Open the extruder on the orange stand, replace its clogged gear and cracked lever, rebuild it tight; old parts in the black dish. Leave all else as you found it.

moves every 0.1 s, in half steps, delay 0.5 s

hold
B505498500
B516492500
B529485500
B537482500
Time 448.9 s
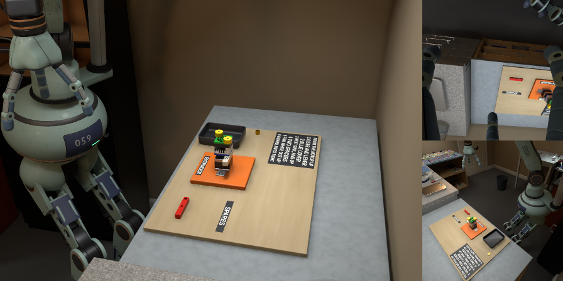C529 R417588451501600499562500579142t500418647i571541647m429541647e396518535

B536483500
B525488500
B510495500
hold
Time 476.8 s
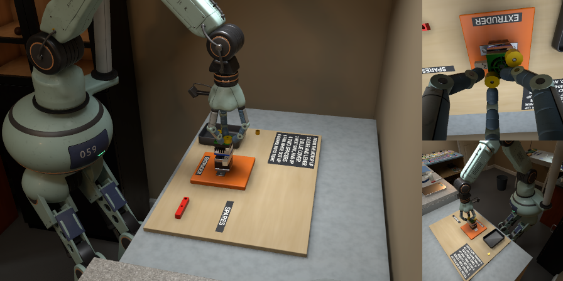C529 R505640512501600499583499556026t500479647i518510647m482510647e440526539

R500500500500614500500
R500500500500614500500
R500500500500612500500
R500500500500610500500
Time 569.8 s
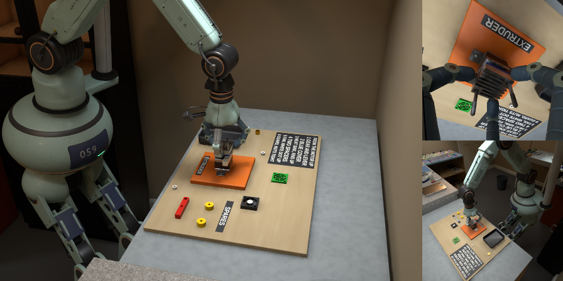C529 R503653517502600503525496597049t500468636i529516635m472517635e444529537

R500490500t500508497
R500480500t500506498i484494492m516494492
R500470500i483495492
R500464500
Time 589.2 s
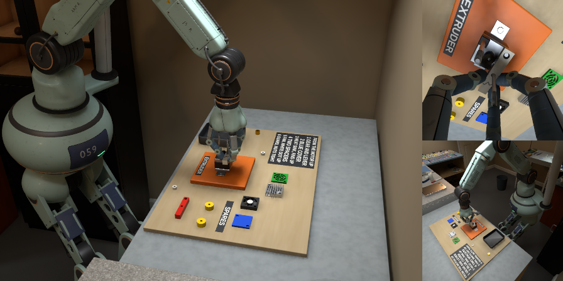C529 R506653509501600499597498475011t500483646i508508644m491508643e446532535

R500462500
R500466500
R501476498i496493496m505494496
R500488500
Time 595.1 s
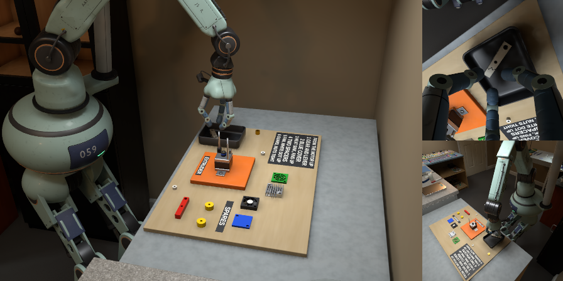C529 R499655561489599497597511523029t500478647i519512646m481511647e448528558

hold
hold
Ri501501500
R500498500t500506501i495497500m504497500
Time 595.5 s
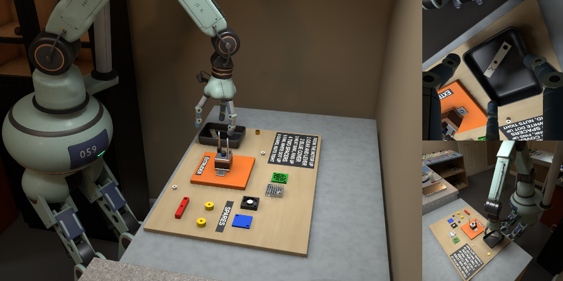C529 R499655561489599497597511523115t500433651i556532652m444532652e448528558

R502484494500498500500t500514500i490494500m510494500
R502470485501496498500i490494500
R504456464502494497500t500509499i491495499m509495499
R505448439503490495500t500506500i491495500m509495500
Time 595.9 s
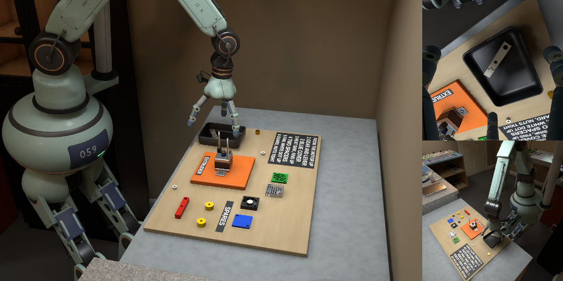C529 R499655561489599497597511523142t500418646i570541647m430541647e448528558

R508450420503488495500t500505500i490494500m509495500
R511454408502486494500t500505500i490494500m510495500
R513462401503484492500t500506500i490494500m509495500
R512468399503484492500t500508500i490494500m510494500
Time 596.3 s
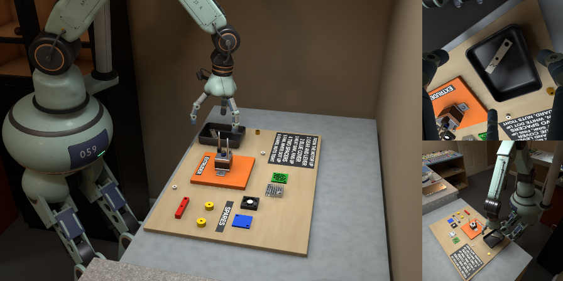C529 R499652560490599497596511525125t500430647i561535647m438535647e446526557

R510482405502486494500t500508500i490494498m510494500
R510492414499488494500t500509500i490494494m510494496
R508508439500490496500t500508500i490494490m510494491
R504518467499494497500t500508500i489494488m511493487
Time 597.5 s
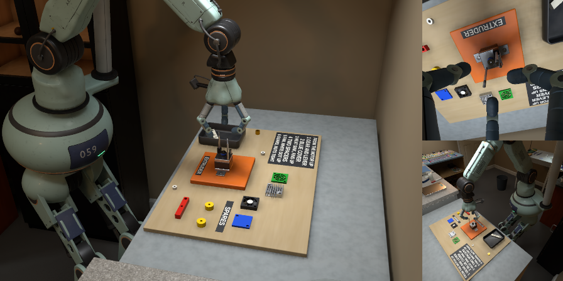C529 R504639517501600499589499546048t500461641i524514633m475514633e438523541

Rt500499500i498498499m502499499
R500504500t500502500i500499500m500500499
R500516500i501500500m499500500
R500532500501500498500m499500501
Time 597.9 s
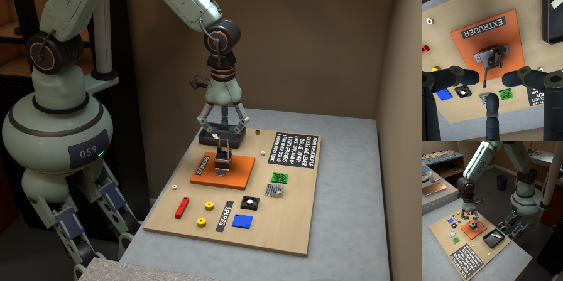C529 R504639517501600499589499546032t500473633i519511633m480511633e438523541

R500544500
R501550498
R500552500
R500546500
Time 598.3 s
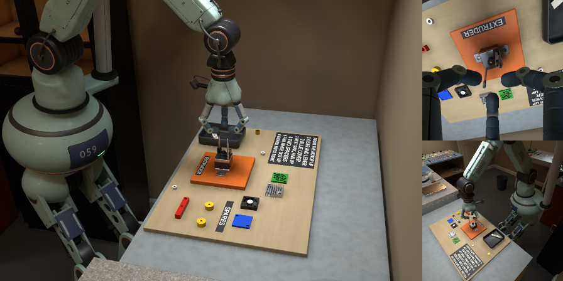C529 R504639517501600499589499546028t500476633i518510633m482511632e438523541

R500532500
R500524500
R500520500
R500516500
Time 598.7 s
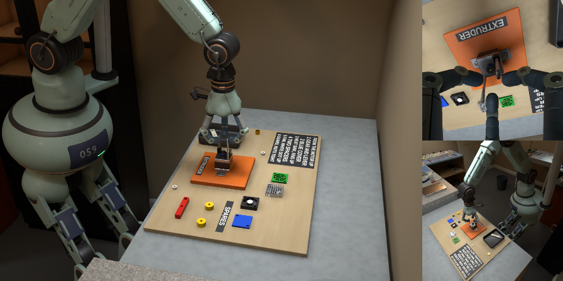C529 R504648517502600500589499546028t500478633i519511633m481511633e442527539

hold
hold
Rt500503500i497498500m504498500
Rt500505500i495498500m505498500
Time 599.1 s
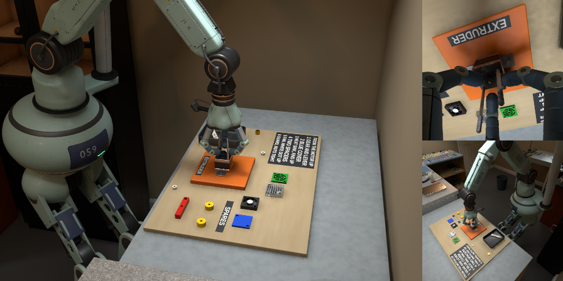C529 R504656517502600500589499546028t500478633i519511633m481511633e446531538

Ri495498500m505498500
Rt500504500i495497500m505497500
Rt500499500i496497500m505497500
Ri495497500m505497500
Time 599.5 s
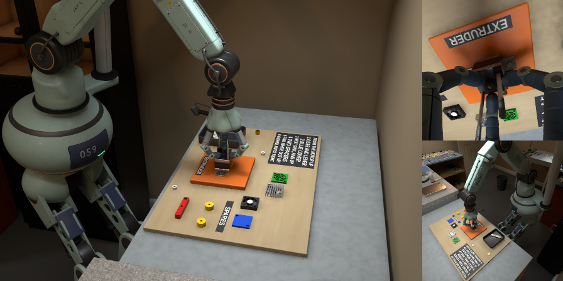C529 R504658517502600500589499546028t500478633i519511633m481511633e447532537

Ri495497500m505497500
Ri495497500m505497500
Rt500503499i497498498m503498498
Rt500511494i488493489m513493489
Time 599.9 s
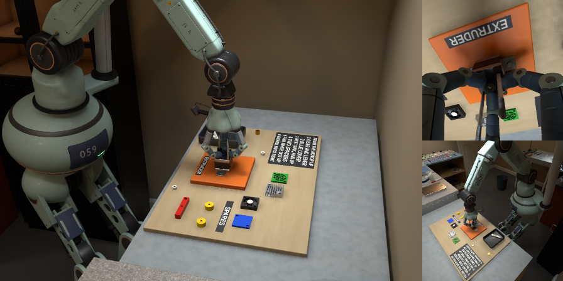C529 R504658517502600500589499546017t500482633i514509633m486508633e447532537

Rt500518488i479488479m521488478
Rt500520485i476486474m524486473
hold
hold
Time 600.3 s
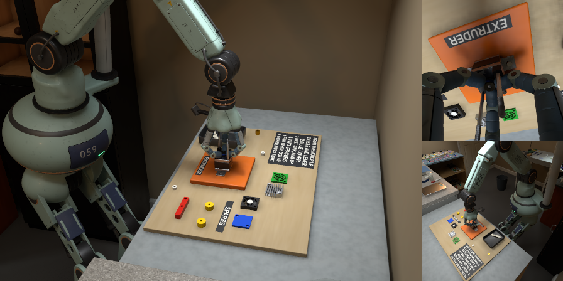C529 R504658517502600500589499546011t500481633i509505634m491505634e447532537

R500496500
R500492500
R500488500
R500486500
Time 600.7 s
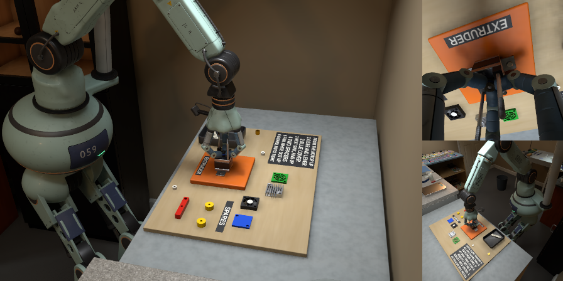C529 R504658517502600500589499546008t500484632i509506632m492505633e447532537

R500486500
R500486500
R500486500
R500480500
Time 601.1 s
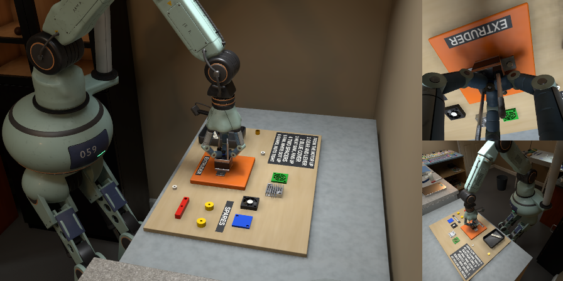C529 R504658517502600500589499546008t500484632i508506633m492505633e447532537

R500476500
R499478502
R499478502
R500468500
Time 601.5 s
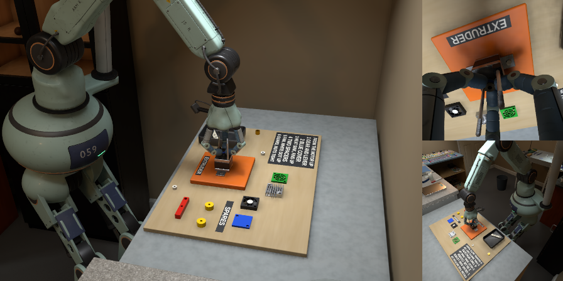C529 R504656517502600500589499546008t500484632i508506633m492505633e446531538

R500464500
R500462500
R500464500
R500468500
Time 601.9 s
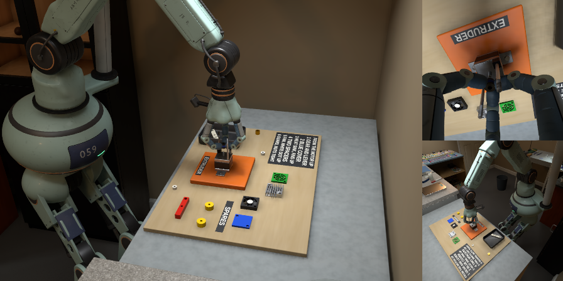C529 R504651517502600500589499546008t500484632i508506633m492505633e444529539

R500482500
hold
hold
R500492507502496501500
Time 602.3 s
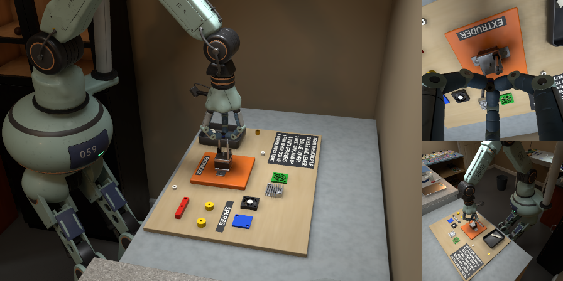C529 R504643517502600500589498546008t500484632i508506633m492505633e440525540

R502484520502490501500
R502488542499482502500
R501498562499474502500
R502508572500470500500
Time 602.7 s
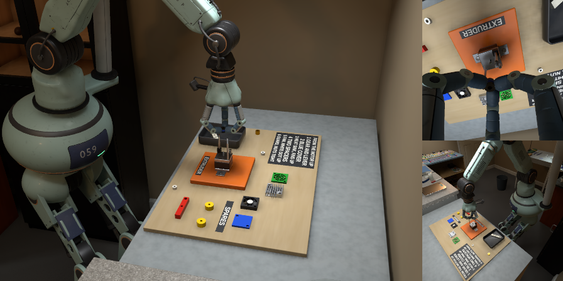C529 R504640518502600500589499546008t500484632i508506633m492505633e438523541

R502516575500468500500
R502520575500468500500
R502526572500466500500
R501528569500466500500
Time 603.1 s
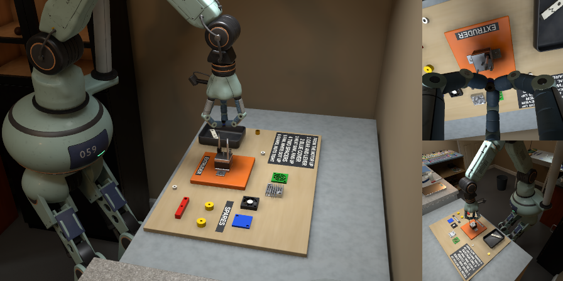C529 R504638522501600500585499553008t500484632i508506633m492505633e438522543

R503532570502468501500m525487473
R503538570502468501500
R502544568500468500500
R500548559500470500500
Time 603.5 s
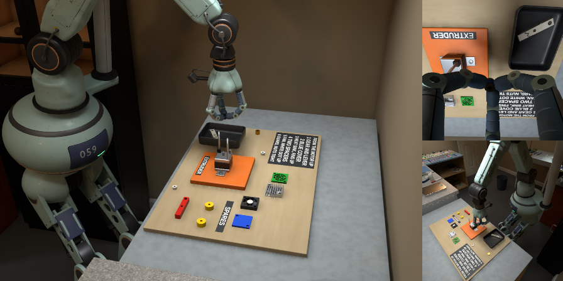C529 R505641541501600499567500574008t500484632i508506633m492505633e439521549

R502548546502476501500
R501544529503482499500
R501532513501490498500
R500516504500496500500
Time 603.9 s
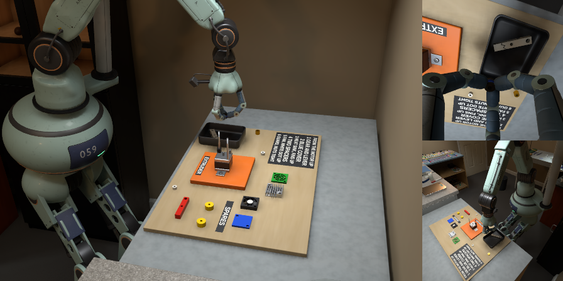C529 R505649556500600499547500589008t500484632i508506633m492505633e443524554

hold
hold
hold
R499516497499498497500
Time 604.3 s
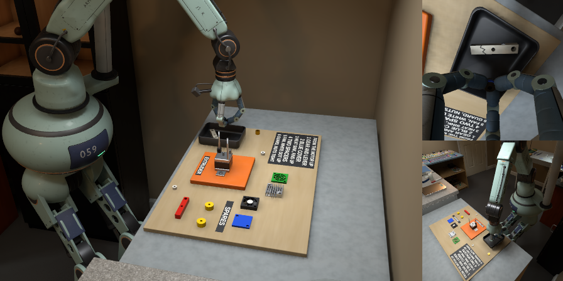C529 R505659565500600500531500595008t500484632i508506633m492505633e450529559

R499532494
R500536496
R501534498
R500530500
R499524502
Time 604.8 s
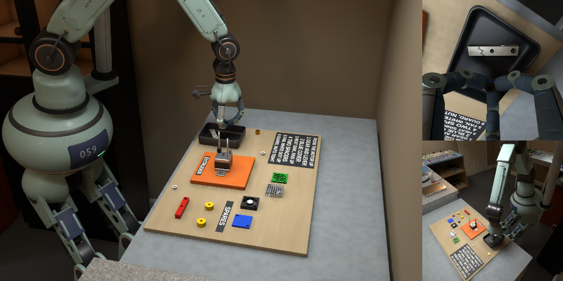C529 R505660566500600500530500595008t500484632i508506633m492505633e451530559

R500512500
hold
hold
Rt500514490i481489482m521490481
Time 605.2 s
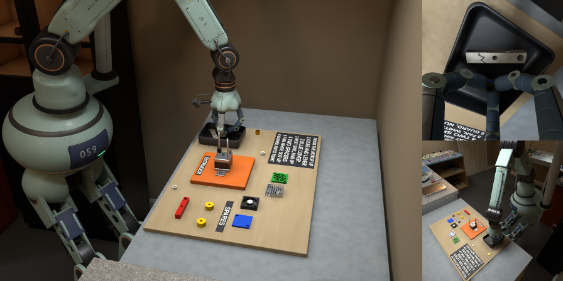C529 R506668565501600499529500596008t500484632i508506633m492505633e455534559

R500500500t500505497i492496495m508496495
Rt500499500i501500500m499500500
Rt500497500i503502500m497501500
Rt500495500i505502500m495502500
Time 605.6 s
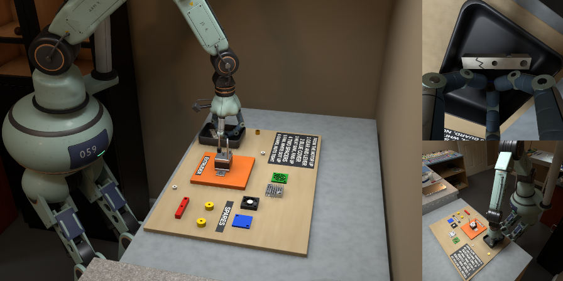C529 R505671565501600499529500596008t500484632i508506633m492505633e456536559

R500498500t500491499i511506499m488506499
R500486500t500495500i509504499m490505499
R500470500i506503500m494503500
R500458500t500503501
R503452502500502500500
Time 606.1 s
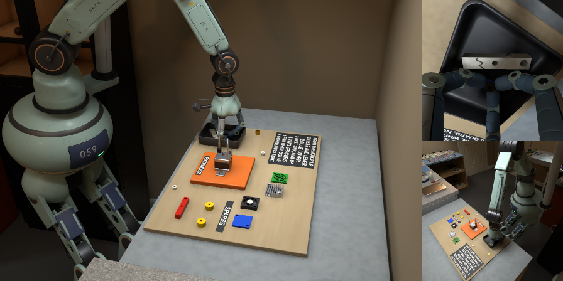C529 R505671565501600499529500596011t500482632i509507633m491506633e456536559

R526460507500508500500
R552472512500514500500i500499500m501500500
R576488518500520500500
R586504521500524500500
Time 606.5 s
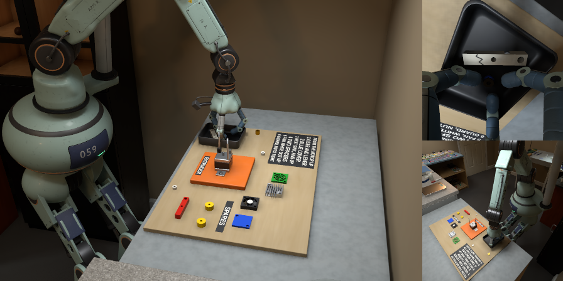C529 R506667565501600499529500596030t500475632i519511632m481511632e455534559

R580518520500524500500
R566528516501520498500
R543530511501514498500
R520528506501508498500
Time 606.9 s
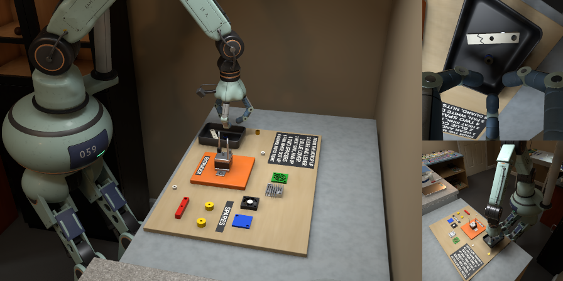C529 R511659566502600499535500594029t500478633i519511632m480511633e452532560

R508516503
hold
hold
hold
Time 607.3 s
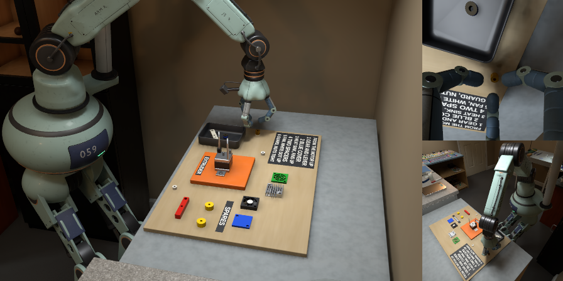C529 R528662571501600500550500586028t500478633i519511632m481511633e462543563

R498508499499500502500
R496516500
R497520501
R499518502
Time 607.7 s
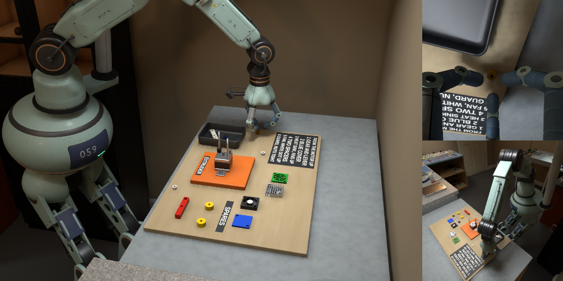C529 R531666571501600500553499585028t500478633i519511632m481511633e464547563

R500516500
R500514500
hold
hold
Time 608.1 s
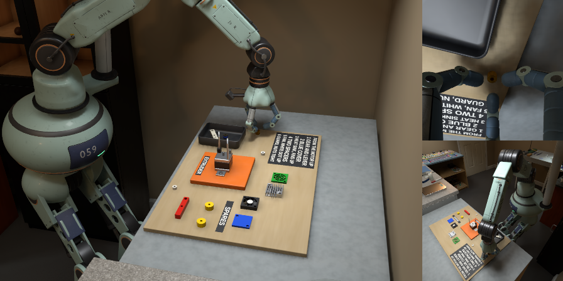C529 R531667571501600500553500585028t500478633i519511632m481511633e465548563

hold
Rt500505500i496498500m504497500
hold
Rt500504500i496498500m504497500
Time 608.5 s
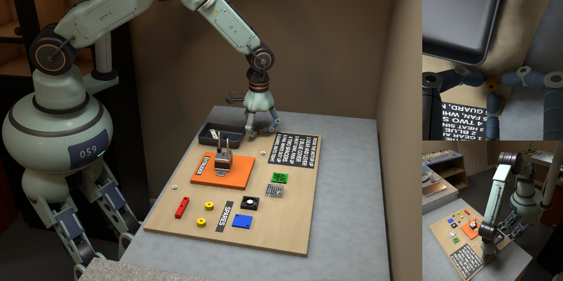C529 R531671571501600500553500585028t500478633i519511632m481511633e466550564

Rt500504500i496498500m505497500
Rt500504500i496498500
Rt500504500i496498500m505497500
Rt500504500i496498500m505497500
Rt500500499i499500499m501499499
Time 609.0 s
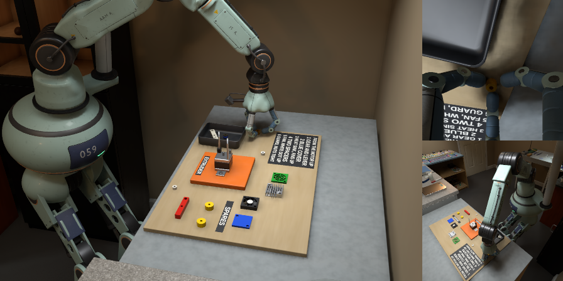C529 R531671571501600500553500585022t500482633i517509632m484509633e466550564

Rt500507494i490494492m510494491
R500502500t500515488i481489482m519489481
Rt500519485i476486476m524486475
hold
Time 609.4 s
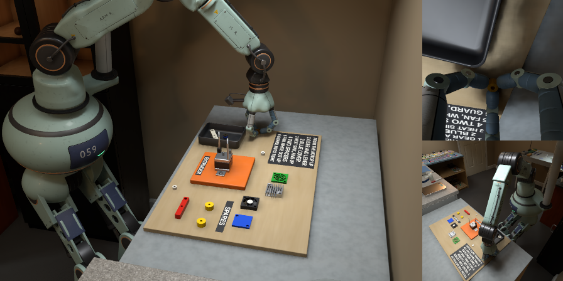C529 R531671571501600500553500585012t500486633i513507633m488507633e466550564

R500496500
R500488500
R500480500
R500472500
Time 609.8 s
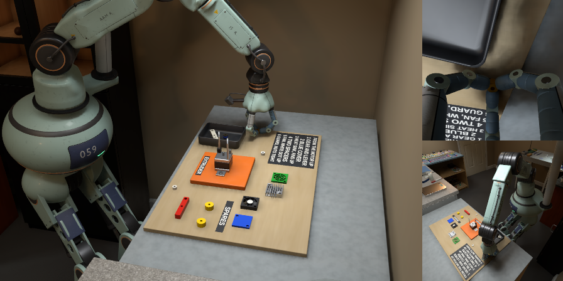C529 R531671571501600500553500585009t500487632i511506631m490506632e466550564

R500476500
R500488500
hold
hold
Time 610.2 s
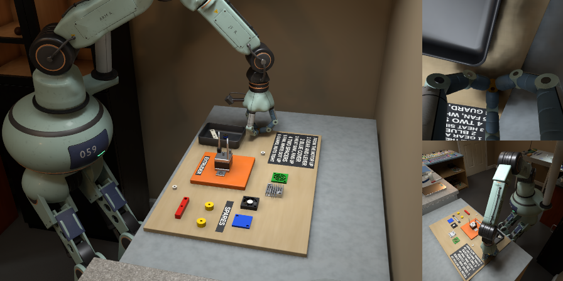C529 R531670571501600499553500585009t500488632i511507631m490506632e466549564

hold
R498486496500502500500
R496468491500506500500
R489452476500508500500
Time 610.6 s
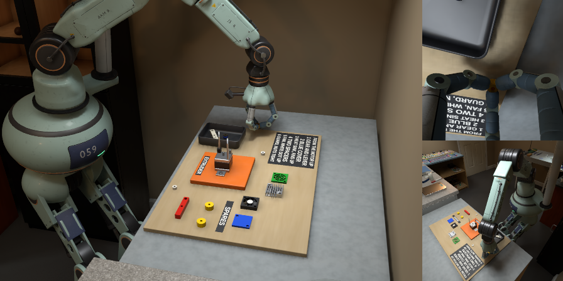C529 R531666571501600500553500585009t500488632i511507631m490506632e464547563

R479444458500512500500
R469440440500516500500
R462442429500518500500
R459448419500518500500
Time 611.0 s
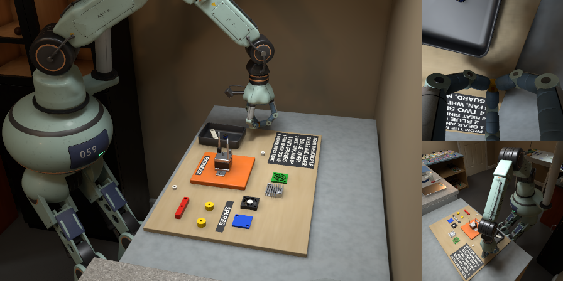C529 R530663571501600499554500584009t500488632i511507631m490506632e464546563

R458454417499520502500
R456460413499520502500
R456466413500520500500
R455472410500520500500
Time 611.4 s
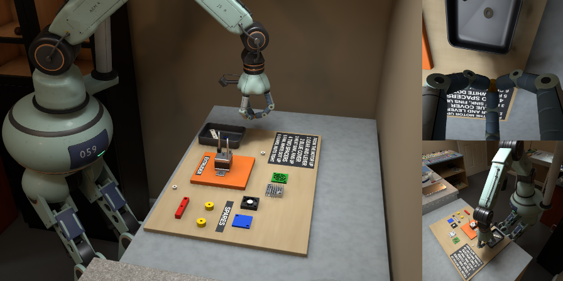C529 R525651560501600500563499578009t500488632i511507631m490506632e457537559

R454478412499520502500
R456488416499518502500
R464496430499516502500
R474510451499512502500
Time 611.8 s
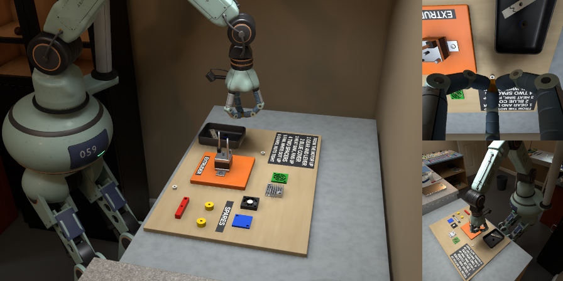C529 R515641541502600499574499568009t500488632i511507631m490506632e447527551

R485518472500508500500
R494514487
hold
hold
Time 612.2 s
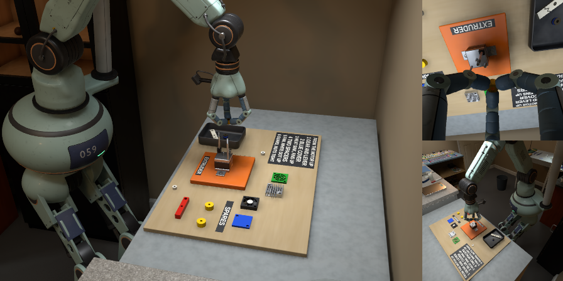C529 R506637523501600500583499556009t500488632i511507631m490506632e439523544

hold
R501512503
R501526503499498502500
R502534501
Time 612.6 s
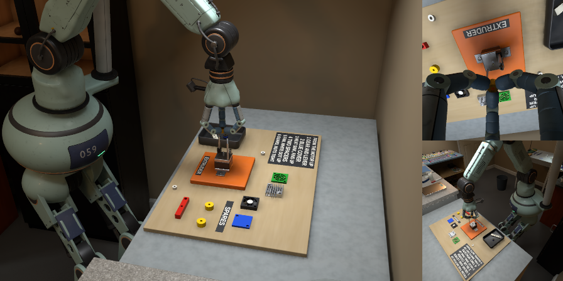C529 R503640517501600500585499552009t500488632i511507631m490506632e438523541

R502536501
R500538500
R500536500
R498530499
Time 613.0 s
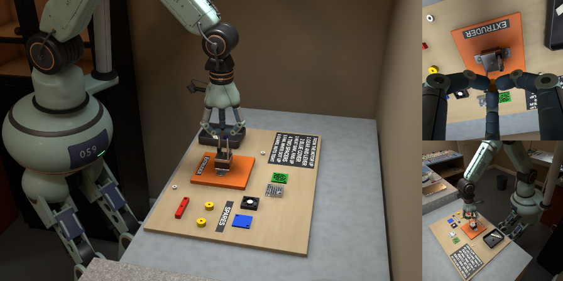C529 R503642517501600499585499552009t500488632i511507631m490506632e438524540

R500520500
R499512502
hold
hold
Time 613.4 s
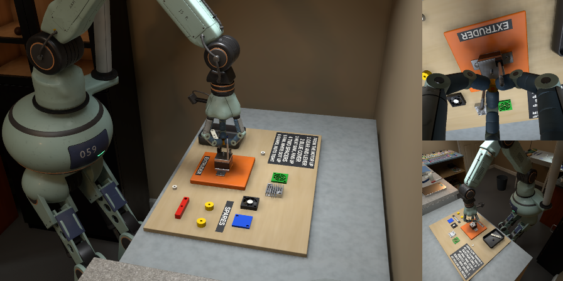C529 R503650517500600499585500553009t500488632i511507631m490506632e443527539

hold
R501500498501504498500
R499504497501510498500
R499508497501514498500
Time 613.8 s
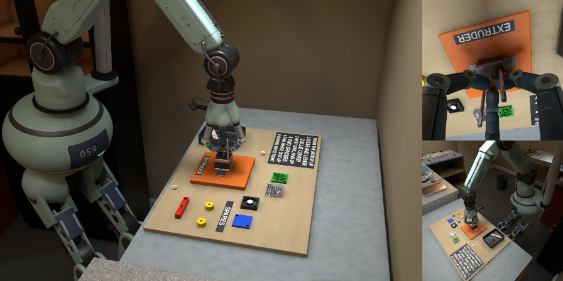C529 R503654517500600499585500553009t500488632i511507631m490506632e445530538

R501508498500516500500
R500508500500514500500
R500508500500508500500
R500508500i477485476m524487476
R500510500
